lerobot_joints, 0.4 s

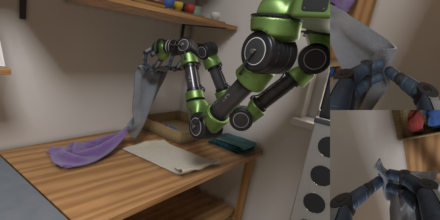R joints -21 32 117 -29 -66 -160, 703 -72 399, 72 0 -69, -68 14 -72, 2, tips 0 -11 144, 12 10 144, -12 8 144. L joints -18 31 119 -31 -68 -154, 702 103 400, 72 0 -69, 67 27 70, 0, tips 0 8 143, 12 -9 145, -12 -9 145. Torso joints 588. Base. Camera -284 1087 533, 63 -74 -23, -73 -67 13
{"right_j1.pos": -21.2, "right_j2.pos": 31.6, "right_j3.pos": 117.4, "right_j4.pos": -28.9, "right_j5.pos": -66.0, "right_j6.pos": -159.7, "right_grip.pos": 2, "right_thumb_x.pos": 0.0, "right_thumb_y.pos": -10.6, "right_thumb_z.pos": 143.7, "right_index_x.pos": 11.5, "right_index_y.pos": 10.1, "right_index_z.pos": 144.5, "right_middle_x.pos": -11.5, "right_middle_y.pos": 7.8, "right_middle_z.pos": 143.8, "left_j1.pos": -18.4, "left_j2.pos": 31.4, "left_j3.pos": 118.7, "left_j4.pos": -30.5, "left_j5.pos": -68.4, "left_j6.pos": -154.0, "left_grip.pos": 0, "left_thumb_x.pos": 0.0, "left_thumb_y.pos": 8.2, "left_thumb_z.pos": 143.3, "left_index_x.pos": 11.5, "left_index_y.pos": -9.0, "left_index_z.pos": 145.0, "left_middle_x.pos": -11.5, "left_middle_y.pos": -8.8, "left_middle_z.pos": 145.1, "t1.pos": 587.9, "forward.pos": 0.0, "left.pos": 0.0, "turn_left.pos": 0.0}

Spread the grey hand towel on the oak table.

{"right_j1.pos": -19.0, "right_j2.pos": 33.6, "right_j3.pos": 111.1, "right_j4.pos": -27.1, "right_j5.pos": -63.2, "right_j6.pos": -159.0, "right_grip.pos": 0, "right_thumb_x.pos": 0.0, "right_thumb_y.pos": 5.5, "right_thumb_z.pos": 135.7, "right_index_x.pos": 11.5, "right_index_y.pos": -1.7, "right_index_z.pos": 139.5, "right_middle_x.pos": -11.5, "right_middle_y.pos": -2.1, "right_middle_z.pos": 139.4, "left_j1.pos": -17.4, "left_j2.pos": 33.6, "left_j3.pos": 111.7, "left_j4.pos": -29.8, "left_j5.pos": -65.4, "left_j6.pos": -152.7, "left_grip.pos": 0, "left_thumb_x.pos": 0.0, "left_thumb_y.pos": -7.1, "left_thumb_z.pos": 135.0, "left_index_x.pos": 11.5, "left_index_y.pos": 3.0, "left_index_z.pos": 140.0, "left_middle_x.pos": -11.5, "left_middle_y.pos": 3.3, "left_middle_z.pos": 140.0, "t1.pos": 587.8, "forward.pos": 0.0, "left.pos": -0.1, "turn_left.pos": 0.0}
